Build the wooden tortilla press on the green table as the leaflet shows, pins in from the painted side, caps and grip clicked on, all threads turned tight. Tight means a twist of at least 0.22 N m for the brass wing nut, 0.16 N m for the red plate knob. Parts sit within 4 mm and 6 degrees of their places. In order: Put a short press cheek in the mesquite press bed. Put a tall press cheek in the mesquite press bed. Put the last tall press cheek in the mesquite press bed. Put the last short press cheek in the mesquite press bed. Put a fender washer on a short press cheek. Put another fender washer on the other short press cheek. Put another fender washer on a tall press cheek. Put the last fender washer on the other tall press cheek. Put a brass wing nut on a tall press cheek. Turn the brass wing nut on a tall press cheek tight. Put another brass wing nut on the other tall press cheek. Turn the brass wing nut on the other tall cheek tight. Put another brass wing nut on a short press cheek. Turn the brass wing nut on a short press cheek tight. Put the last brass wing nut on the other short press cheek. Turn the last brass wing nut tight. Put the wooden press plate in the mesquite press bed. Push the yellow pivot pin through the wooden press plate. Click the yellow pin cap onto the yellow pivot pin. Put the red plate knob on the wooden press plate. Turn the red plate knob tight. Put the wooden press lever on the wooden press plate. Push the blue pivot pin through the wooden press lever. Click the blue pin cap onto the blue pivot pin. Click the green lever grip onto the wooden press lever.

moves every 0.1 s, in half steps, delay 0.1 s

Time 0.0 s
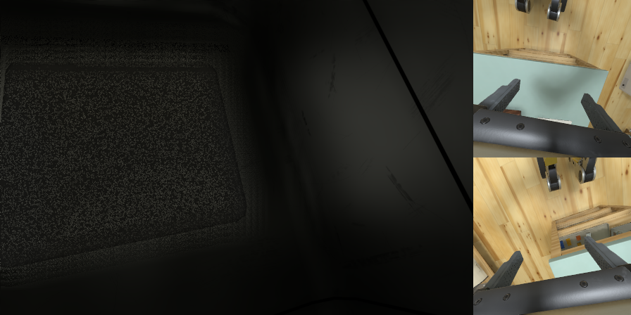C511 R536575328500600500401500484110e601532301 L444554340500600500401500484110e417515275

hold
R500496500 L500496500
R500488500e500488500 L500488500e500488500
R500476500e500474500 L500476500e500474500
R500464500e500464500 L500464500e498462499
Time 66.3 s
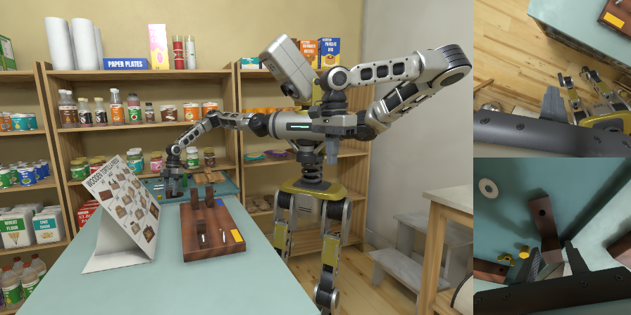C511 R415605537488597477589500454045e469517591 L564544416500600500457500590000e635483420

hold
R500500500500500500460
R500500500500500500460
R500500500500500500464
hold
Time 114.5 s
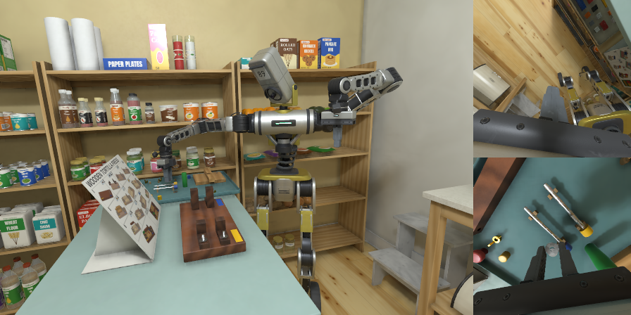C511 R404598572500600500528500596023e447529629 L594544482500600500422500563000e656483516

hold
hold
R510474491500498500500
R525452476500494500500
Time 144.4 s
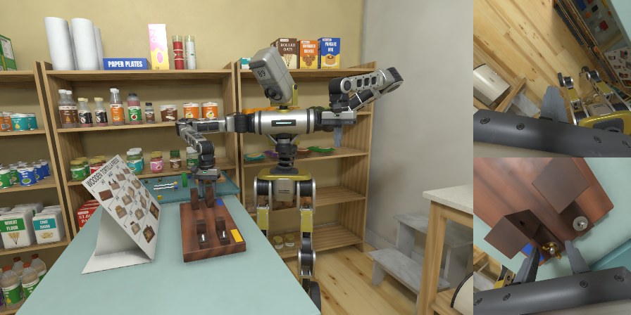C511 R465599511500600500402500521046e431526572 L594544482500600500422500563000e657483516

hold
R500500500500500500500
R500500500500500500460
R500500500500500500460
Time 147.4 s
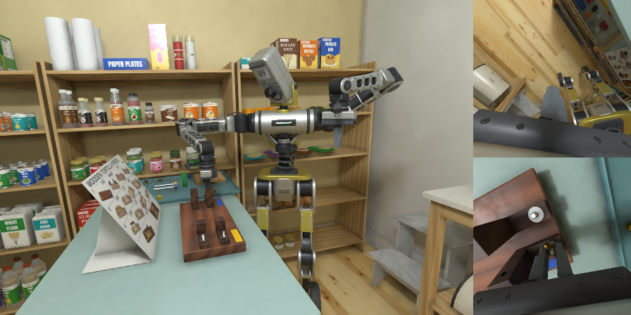C511 R465599511500600500494500600014e431527573 L594544482500600500422500563000e657483516

R499500502500514500500
R499500502500512500500
R499500502500512500500
R499500502502514501500
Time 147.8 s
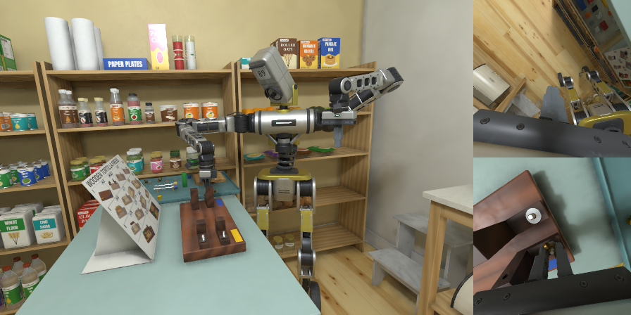C511 R465599511500600500501500600014e431527573 L594544482500600500422500563000e657483516

R499500502502514501500
R500500500500496500500
hold
hold
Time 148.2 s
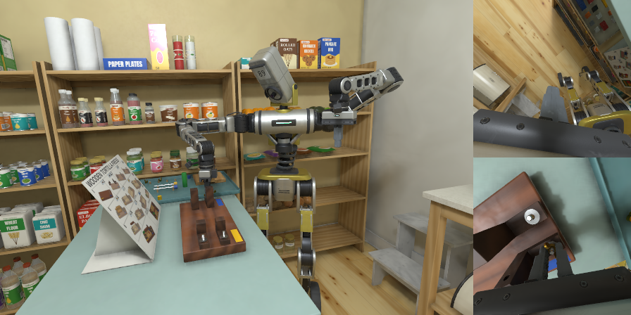C511 R465599511499600500503500600014e431527572 L594544482500600500422500563000e657483516

hold
hold
R500500500500500500518
hold
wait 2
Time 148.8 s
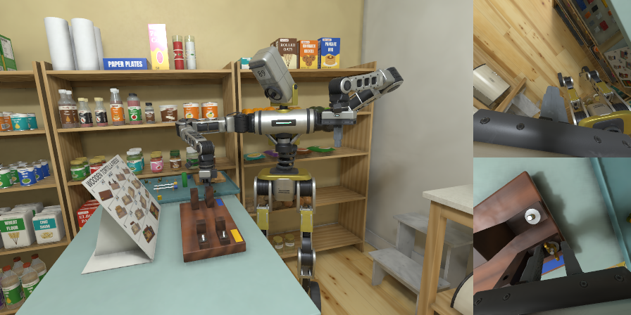C511 R465599511499600500502500600032e431527573 L594544482500600500422500563000e657483516

R500490500
R499460502
R495430503500496497500
R484414513505490491500
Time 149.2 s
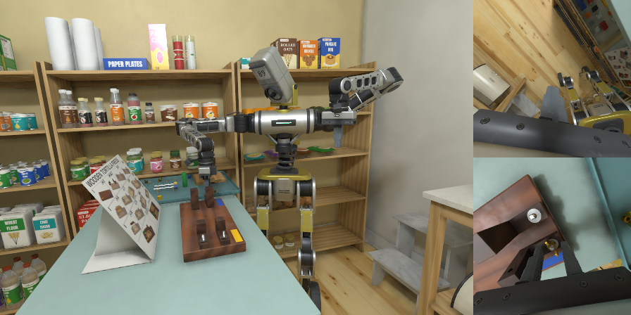C511 R465593511500600500502500600032e431526573 L594544482500600500422500563000e657483516

R471420525509484486492
R459448534510478482500
R452476538511474478500
R447494545508472475500
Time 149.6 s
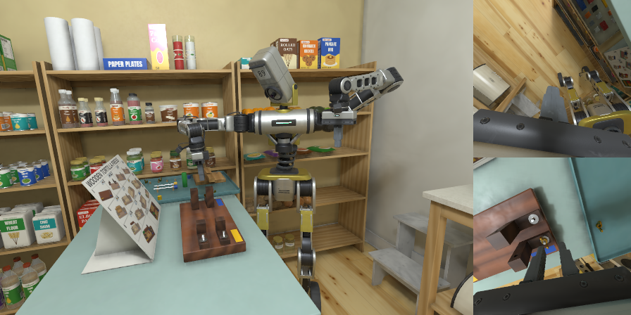C511 R458580517510599506489496599024e431524581 L594544482500600500422500563000e657483516

R443500549505472475500
R438500555502470476500
R433498562496470476500
R428500570492472478500
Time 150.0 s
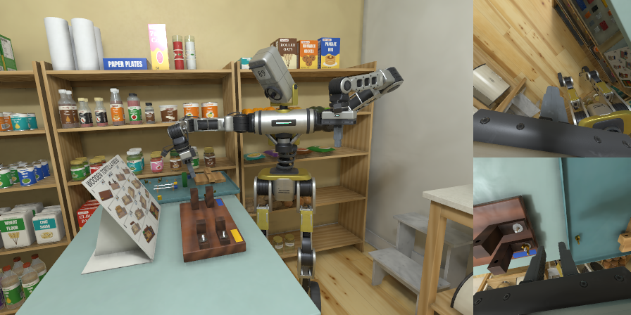C511 R446579528527596512467497594024e431525592 L594544482500600500422500563000e657483516

R426500576490474481500
R428500578487474484500e517510558 Le500500500
R428500578485476490500
R428500580482478493500
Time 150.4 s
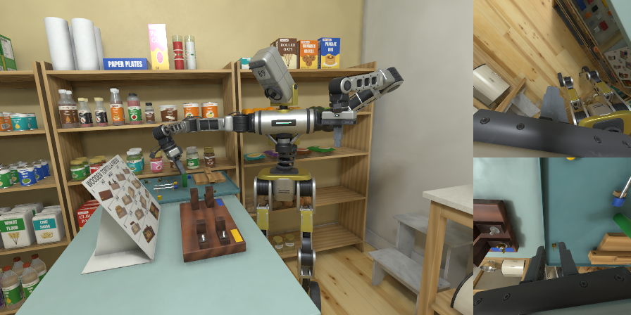C511 R430579544537592510450511586024e434525605 L594544482500600500422500563000e657483516

R428500583483478496500
R430500585484478500500
R430502585483478504500
R431502586484478507500
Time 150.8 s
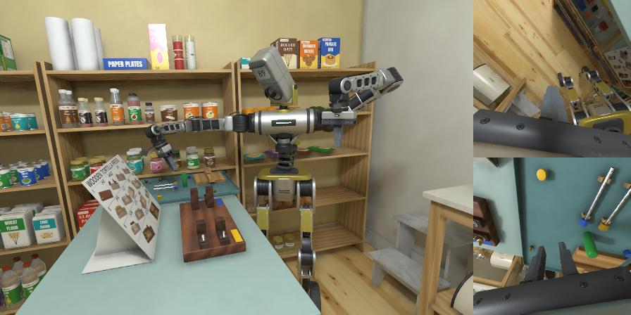C511 R415579562538592504438522575024e438526615 L594544482500600500422500563000e657483516

R433502587485478511500e517482533 Le500500500
R434502588487478513500e517476527
R435500591488476514500e515488526
R435500591490476518500
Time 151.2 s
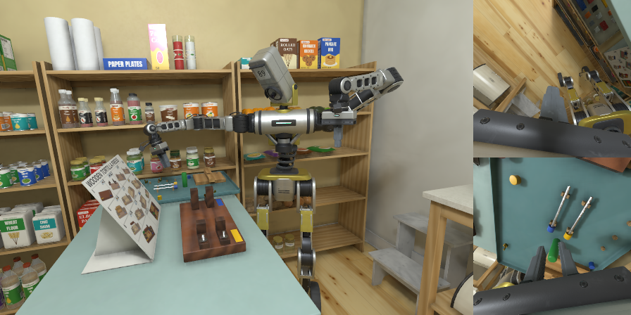C511 R401579581531595499425525562024e442524622 L594544482500600500422500563000e657483516

R436502593492474519500
R438502594493472520500
R439504595496470523500
R440514594498470524500
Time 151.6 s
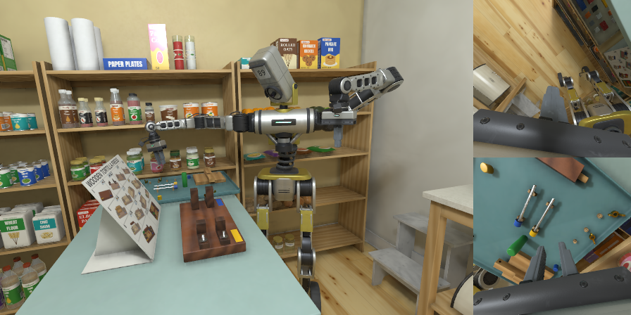C511 R387579601518598498412517544024e445523626 L594544482500600500422500563000e657483516

R447526586499472523500e508514512
R458542566500478518500
R470554545501486514500
R481564526501492508500
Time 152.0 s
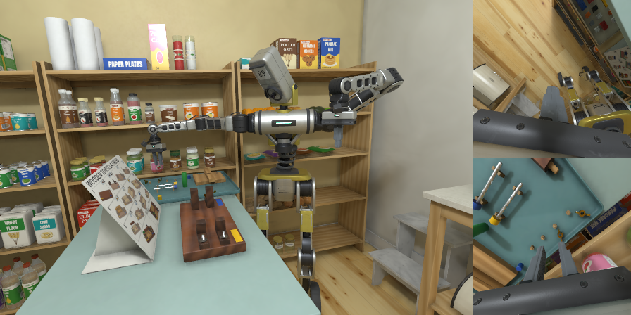C511 R377586618503600499404504528024e447525628 L594544482500600500422500563000e657483516

R491568514502494504500
R496560505
R497546500
R498524499
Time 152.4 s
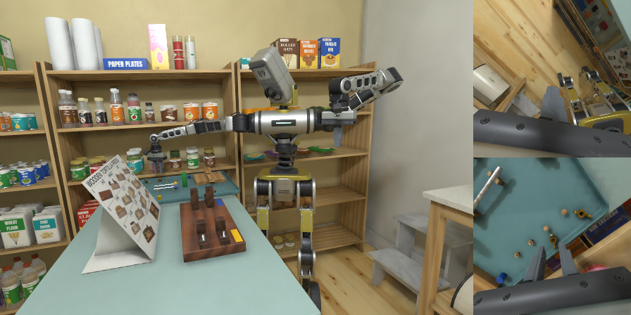C511 R375599620501600500403501524024e446530627 L594544482500600500422500563000e657483516

hold
hold
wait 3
R502500501
R500500503
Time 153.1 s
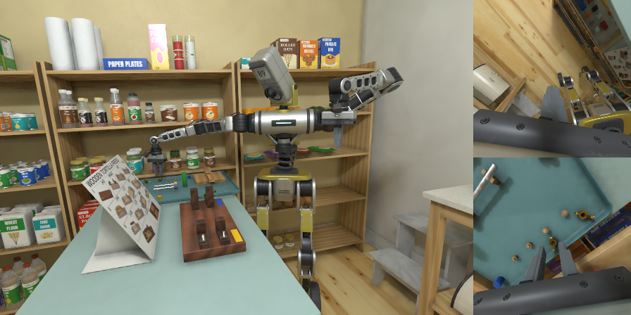C511 R375601620501600500403501524024e445531626 L594544482500600500422500563000e657483516

hold
hold
R500512497499502502500
R500524497499504502500
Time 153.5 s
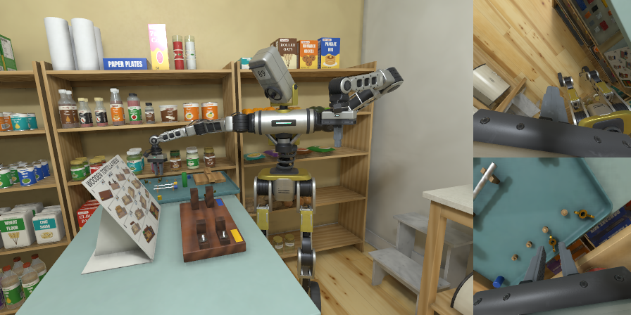C511 R375601621501600500403500525024e445531626 L594544482500600500422500563000e657483516

R500528500
R498524499
R500522500e499518494
R500522500
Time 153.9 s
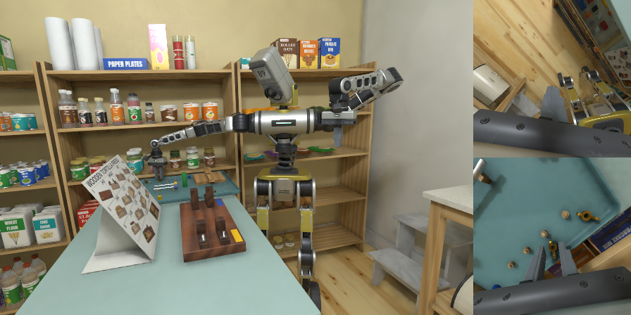C511 R375607620500600500403500526024e445533625 L594544482500600500422500563000e657483516

R500522500
R500520500
R498512499
hold
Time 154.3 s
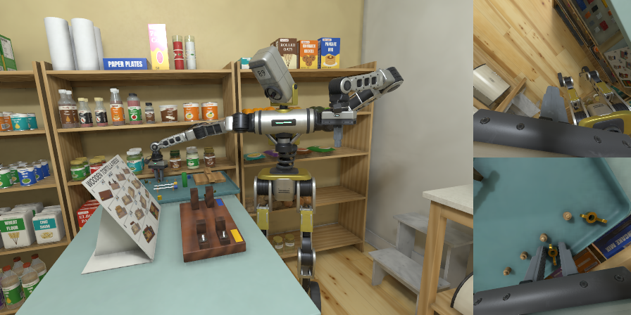C511 R375611620500600500404500526024e445537624 L594544482500600500422500563000e657483516

R500500500
hold
R502500501500500500476
R500500500
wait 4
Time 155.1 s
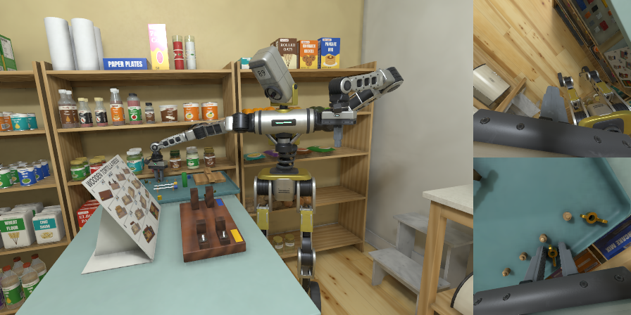C511 R375612620500600500403500526024e444537623 L594544482500600500422500563000e657483516

hold
hold
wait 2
R500468500
R504434495
